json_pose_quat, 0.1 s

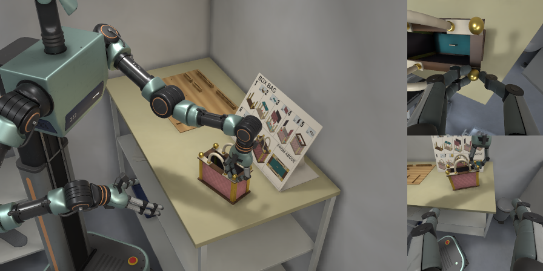R 412 -153 216, 50 71 -50, 82 -58 -1, 126, tips 0 -75 146, 12 74 147, -12 74 147. L 629 114 139, -14 6 -99, 89 -42 -16, 12, tips 0 14 145, 12 -15 146, -12 -15 146. Base. Camera 922 -1027 1251, -27 74 -62, 94 35 1
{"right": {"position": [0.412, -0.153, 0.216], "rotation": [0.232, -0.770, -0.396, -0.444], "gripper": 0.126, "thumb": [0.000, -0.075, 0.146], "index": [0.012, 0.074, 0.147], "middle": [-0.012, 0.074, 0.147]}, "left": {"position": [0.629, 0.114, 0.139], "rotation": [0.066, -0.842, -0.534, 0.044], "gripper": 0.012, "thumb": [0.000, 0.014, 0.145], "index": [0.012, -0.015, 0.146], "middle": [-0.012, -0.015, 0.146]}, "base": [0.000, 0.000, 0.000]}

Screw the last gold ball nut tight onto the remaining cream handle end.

{"left": {"position": [0.628, 0.113, 0.139], "rotation": [0.057, -0.927, -0.365, 0.056], "gripper": 0.000, "thumb": [0.000, 0.004, 0.141], "index": [0.012, -0.007, 0.144], "middle": [-0.012, -0.007, 0.144]}}
